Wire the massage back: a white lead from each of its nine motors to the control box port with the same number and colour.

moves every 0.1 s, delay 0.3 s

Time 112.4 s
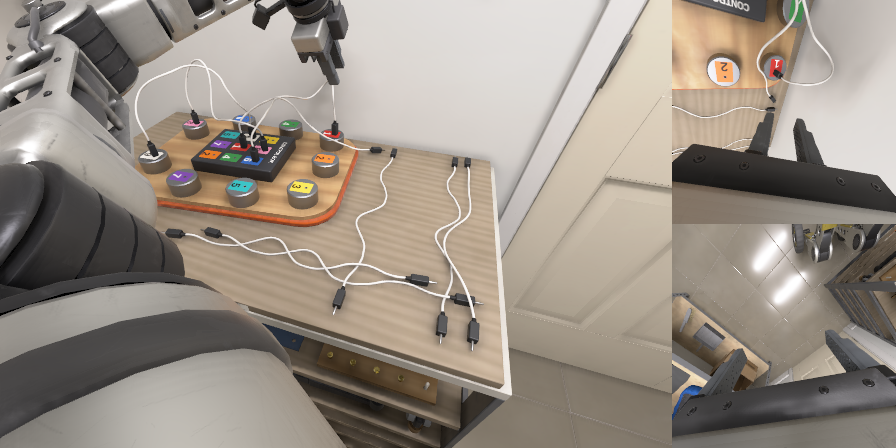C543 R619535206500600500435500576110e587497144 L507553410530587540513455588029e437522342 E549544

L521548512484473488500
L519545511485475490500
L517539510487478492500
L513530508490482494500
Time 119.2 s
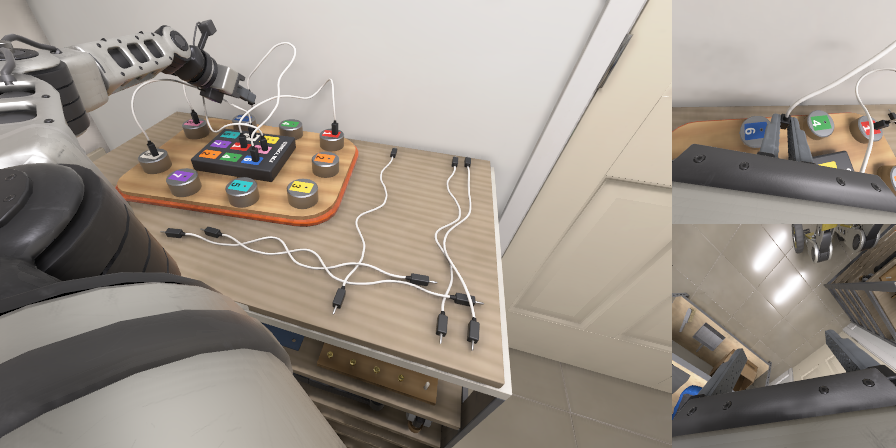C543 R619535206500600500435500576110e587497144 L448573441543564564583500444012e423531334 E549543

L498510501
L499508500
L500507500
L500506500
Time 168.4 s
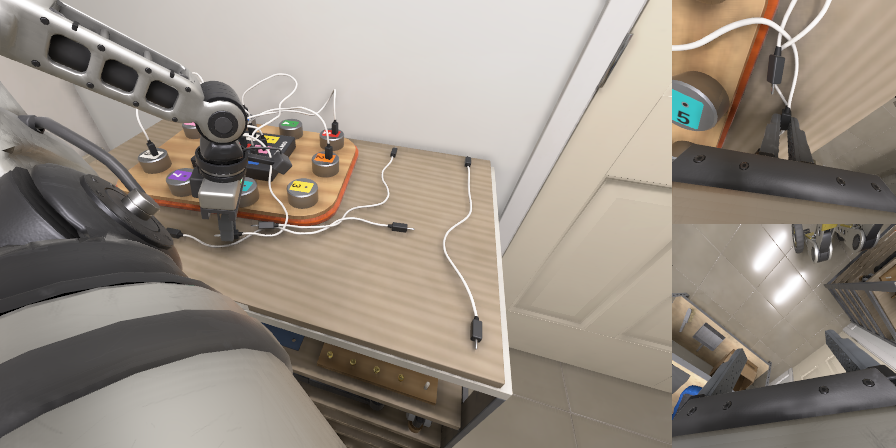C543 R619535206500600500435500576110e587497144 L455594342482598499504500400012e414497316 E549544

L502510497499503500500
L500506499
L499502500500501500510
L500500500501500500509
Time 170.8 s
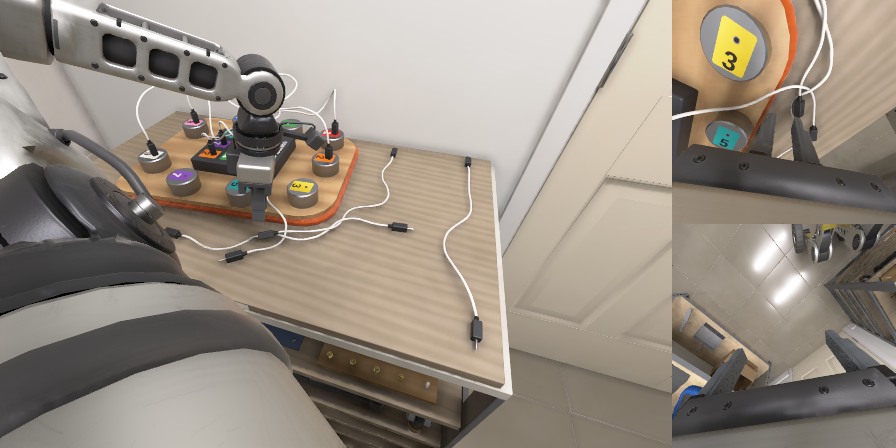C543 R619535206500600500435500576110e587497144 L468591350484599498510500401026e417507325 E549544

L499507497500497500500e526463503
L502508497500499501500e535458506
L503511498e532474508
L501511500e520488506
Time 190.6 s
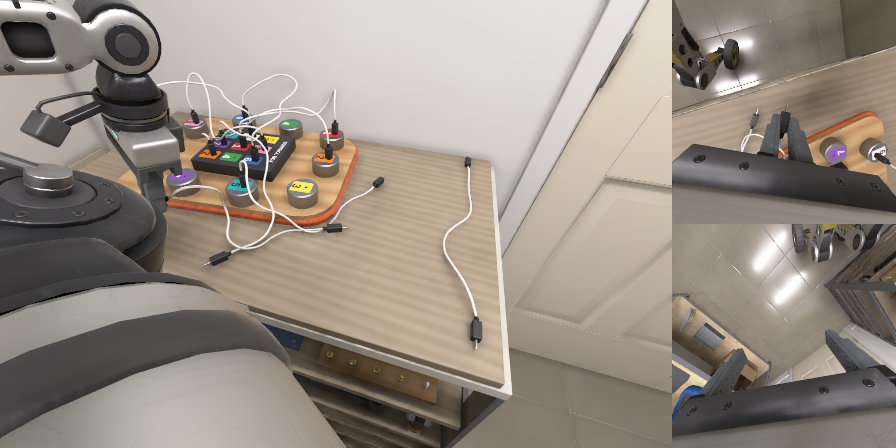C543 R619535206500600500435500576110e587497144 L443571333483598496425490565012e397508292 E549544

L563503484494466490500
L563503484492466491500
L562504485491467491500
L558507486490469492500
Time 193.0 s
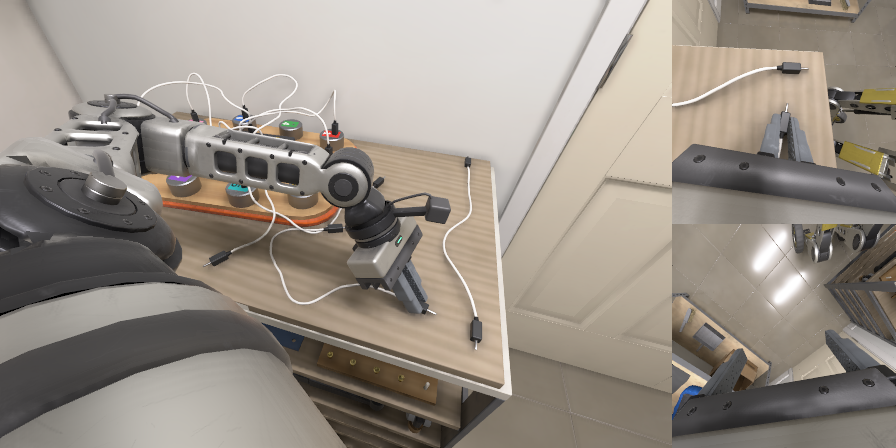C543 R619535206500600500435500576110e587497144 L531598311548582469446500416012e433546339 E549544

hold
L500492500
L499479501501501500500
L495472502505509499500
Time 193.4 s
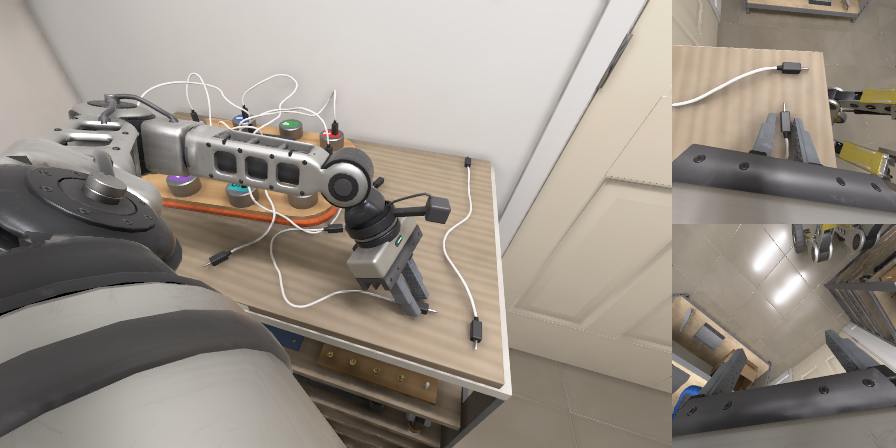C543 R619535206500600500435500576110e587497144 L531598311549582469446500416023e433546339 E549544

L488475504511521497500
L486480509515530495500
L487484516516533494500
L491486526516534494500
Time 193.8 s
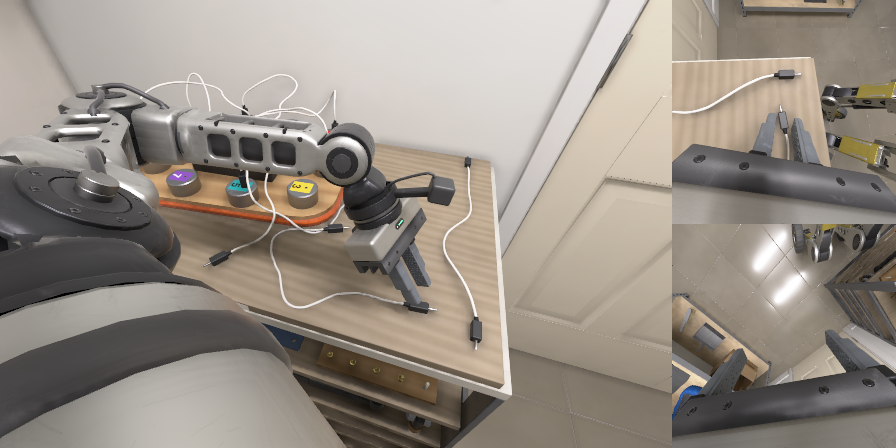C543 R619535206500600500435500576110e587497144 L528589312546583469434509425023e432542339 E549544

L496488537516535494500
L493490531515535494506
L483492511514535495500
L474493497513536494500
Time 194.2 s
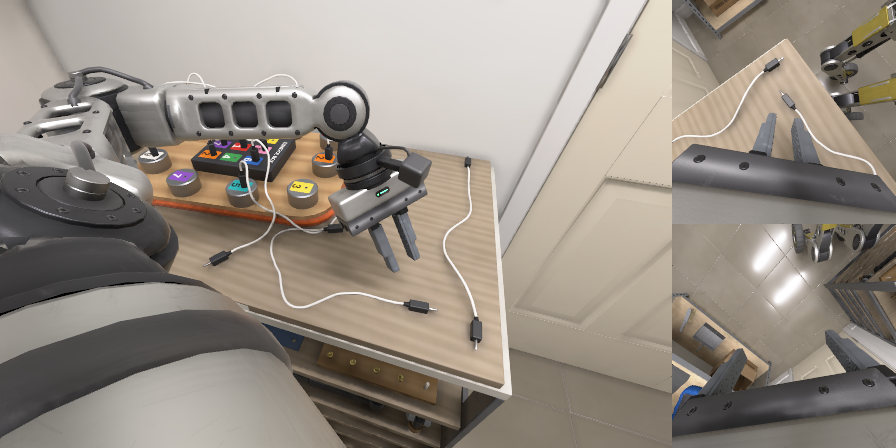C543 R619535206500600500435500576110e587497144 L525582323538587469409529471023e432540339 E549544

L472495494512536494500
L472498496511536494500
L473500499510537494500
L474500501509537494500
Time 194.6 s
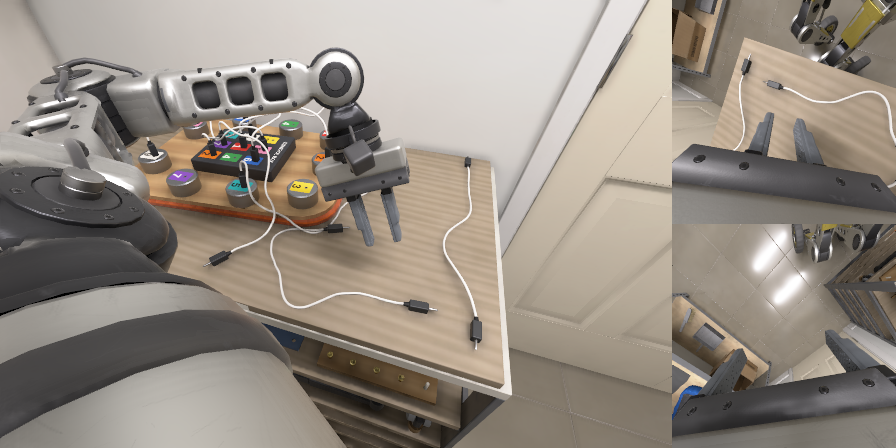C543 R619535206500600500435500576110e587497144 L515579325529590468411538527029e428536337 E549543

L474500502509537494500
L475500503508537494500
L475500504507537494500
L475500504505538494500
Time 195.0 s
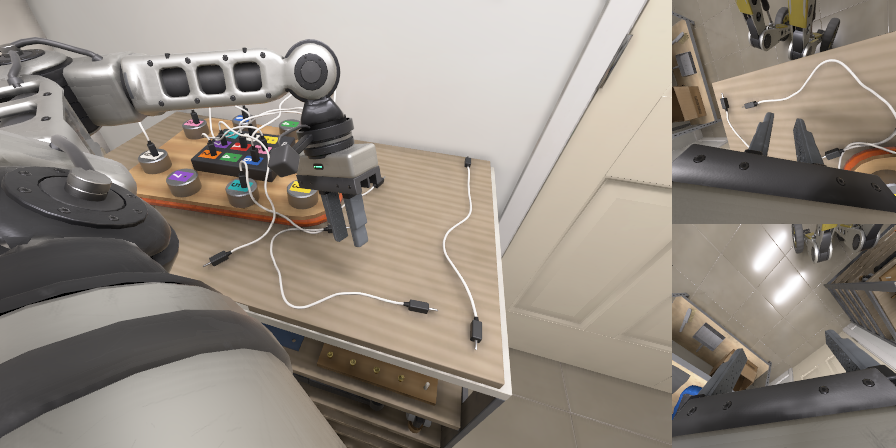C543 R619535206500600500435500576110e587497144 L503579326520593468443538573029e421530333 E549544

L475501504504538494500
L476501504504538494500
L476500504503538494500e491494492
L475499504502538494500e491494491
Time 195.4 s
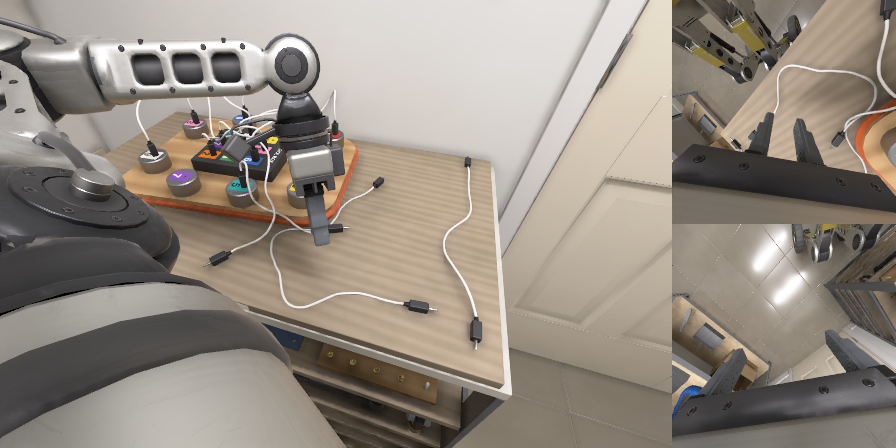C543 R619535206500600500435500576110e587497144 L493579327510594467495533594029e417525329 E549544

L475500504501538494500e491494491
L476500504500538494500
L476500505500538493500
L476501505499538493500
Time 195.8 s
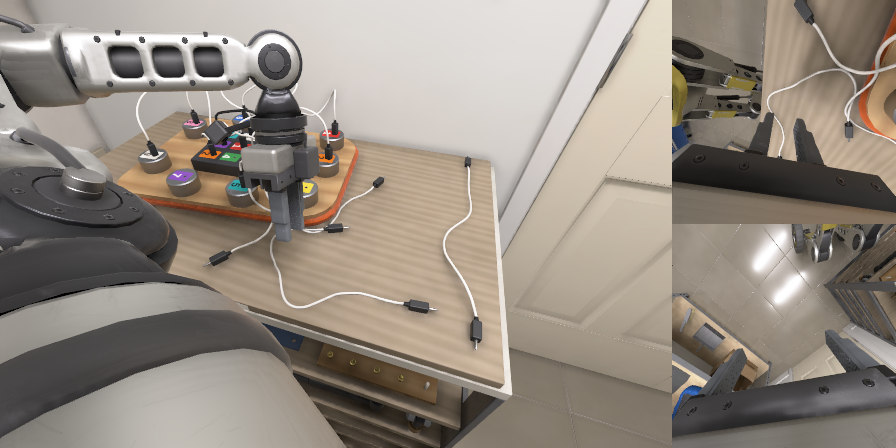C543 R619535206500600500435500576110e587497144 L482579329500594467550528582029e413522326 E549544

L477502506497538494500
L478505506496537494500
L479507506496537494500
L478508506495538494500
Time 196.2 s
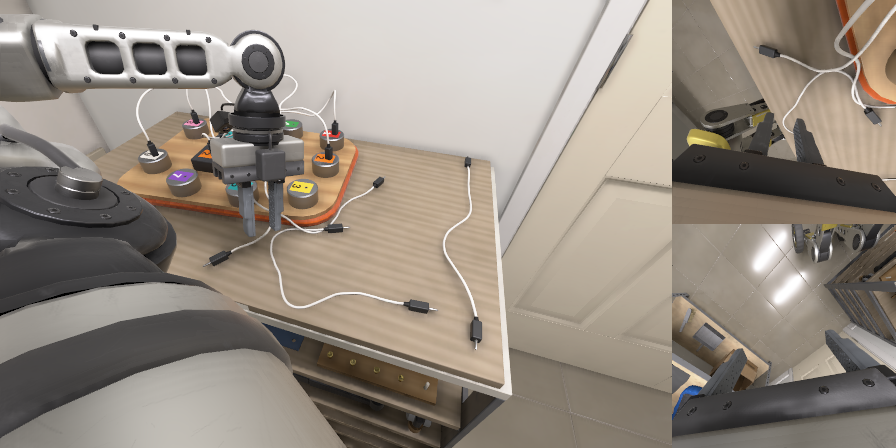C543 R619535206500600500435500576110e587497144 L471579332491594467588523541029e410519322 E549544

L479510506494538493500
L480512506493537493500
L481512506492536494500
L483511505492533495500
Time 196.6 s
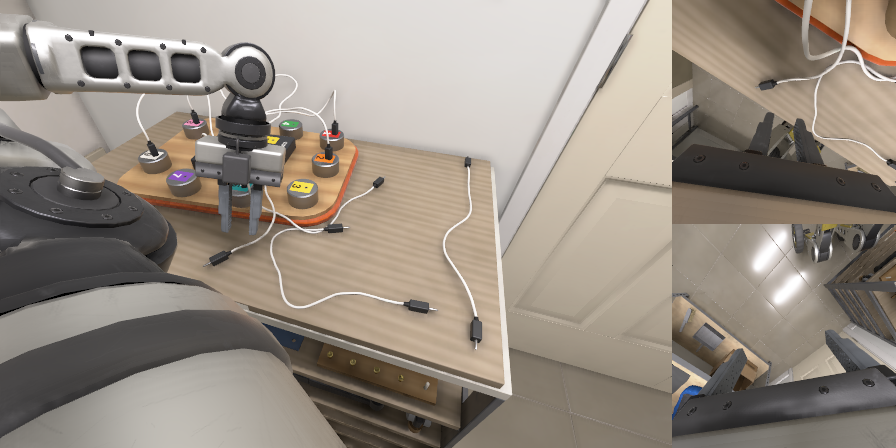C543 R619535206500600500435500576110e587497144 L462583334482593468598514485029e409517320 E549544

L486509504493527495500
L490505503495518496500
L496502502498508499500
hold
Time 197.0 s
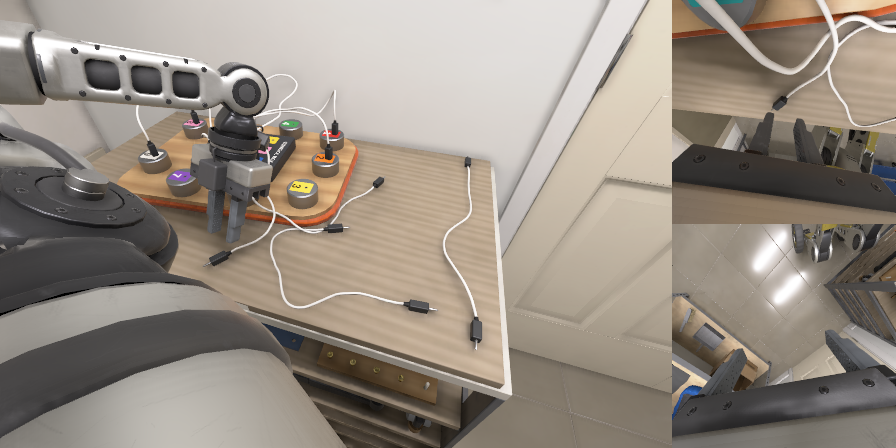C543 R619535206500600500435500576110e587497144 L455588337474591468580502441029e409517320 E549544

L501500500500500500500
hold
hold
L497508497498509502495
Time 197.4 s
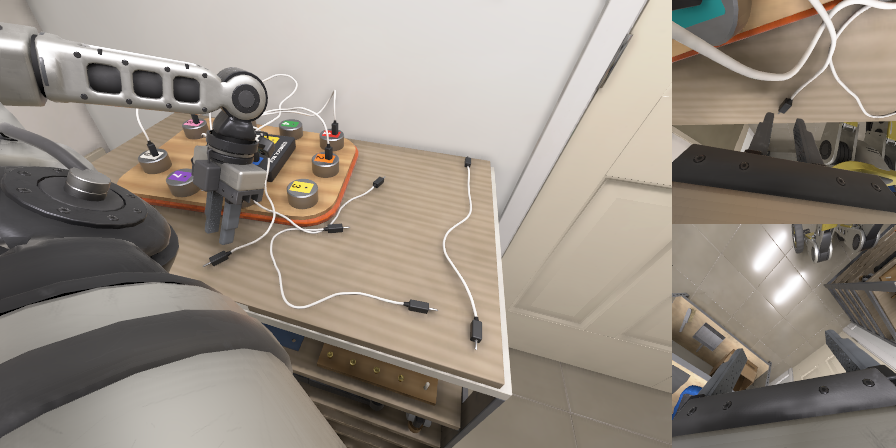C543 R619535206500600500435500576110e587497144 L454588337472591468576500435029e409517321 E549544

L495515493496518505500
L495518493495519505500
L496517495496515504500
L498516497498509502500
L499513498
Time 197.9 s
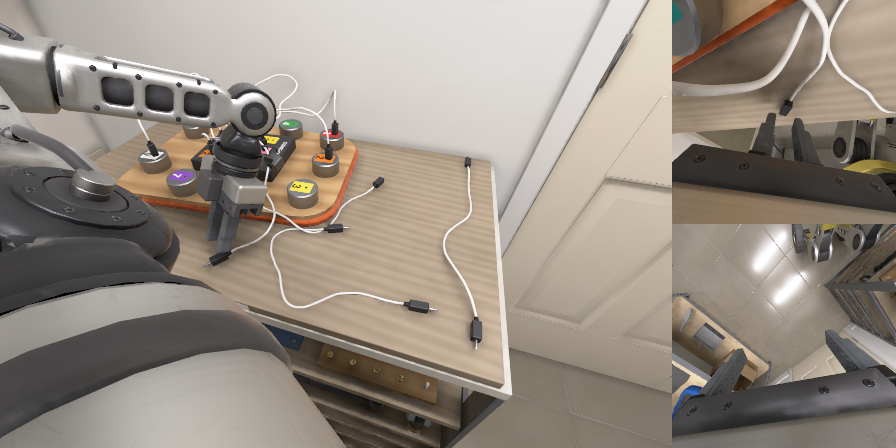C543 R619535206500600500435500576110e587497144 L452593335461587470561500421024e412520324 E549544

L500508499
L500503500500500500476
hold
hold
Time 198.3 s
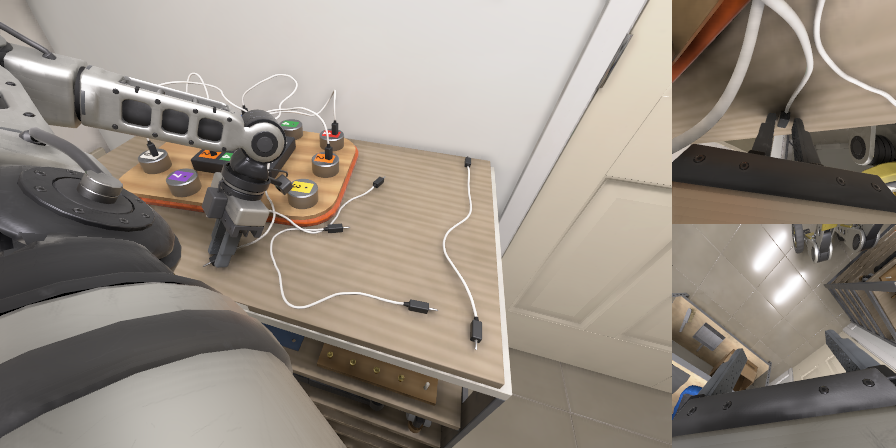C543 R619535206500600500435500576110e587497144 L451599334457586472555500416024e413522326 E549544

hold
L500497501
L498484504502499501500
L495470508504497502500
L485458513511492504500e486485481
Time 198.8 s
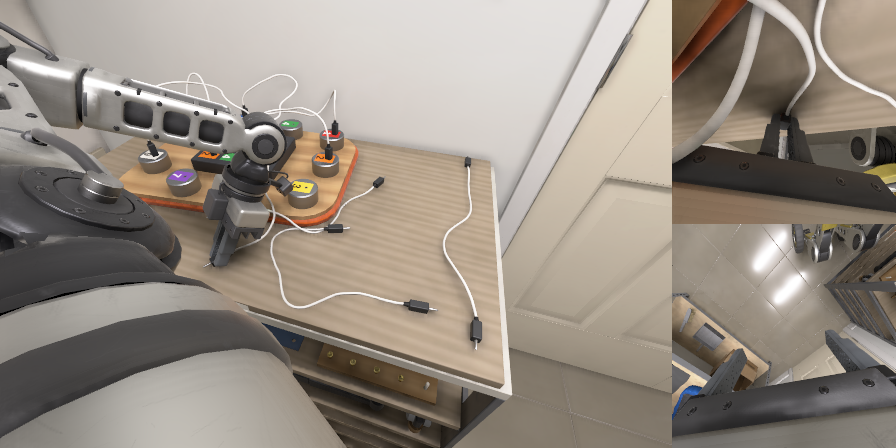C543 R619535206500600500435500576110e587497144 L451599334457586472555500416012e413522326 E549544

L474451517519487506500e482478471
L467448517523484507500e485462464
L465447516525483507500e492448458
L465447516526482506500e496450454
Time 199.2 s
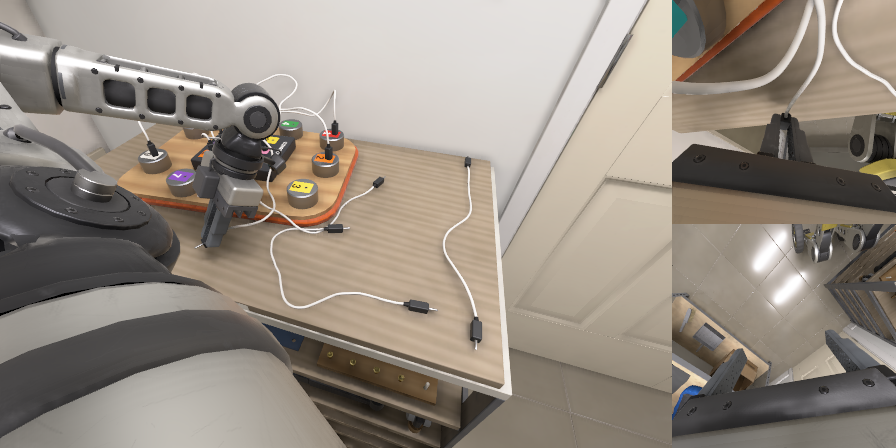C543 R619535206500600500435500576110e587497144 L445582340456588482564516425012e407515318 E549543

L464450516527482505500
L458460519529482503500e490487455
L452473524530481501500e487500459
L448488527529482500500e489506467
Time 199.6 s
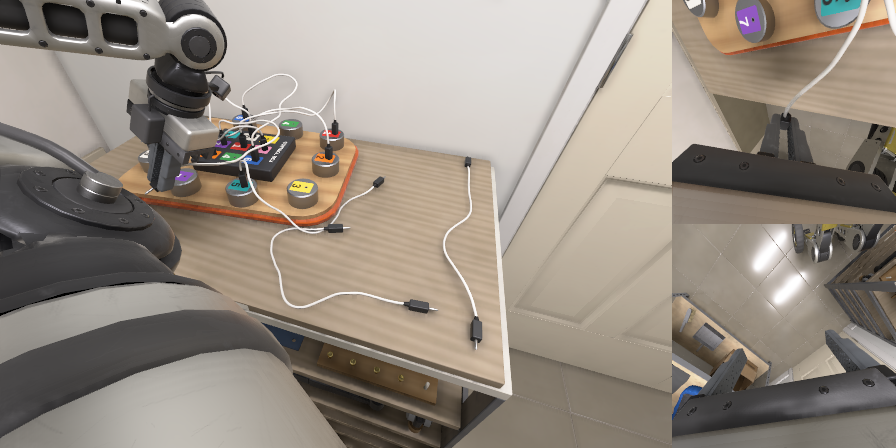C543 R619535206500600500435500576110e587497144 L432561346451587500576543452012e404496299 E549544

L450500530529483499500e493505476
L465509533531483498500e495507490
L484515535533483496500e495513505
L513521534532484494500e496519523
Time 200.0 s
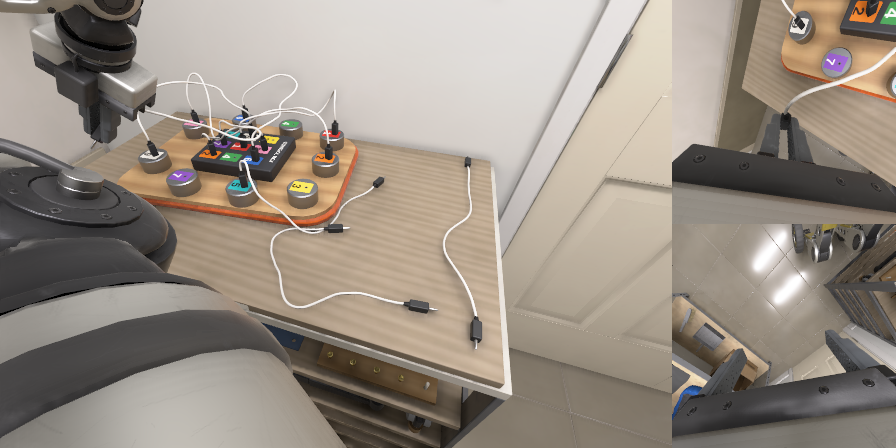C543 R619535206500600500435500576110e587497144 L411552357447582524584555496012e399497284 E549544

L537525531529486493500e500522540
L549526528527489493500e506523550
L549525524525490493500e510526551
L545522515523491492500
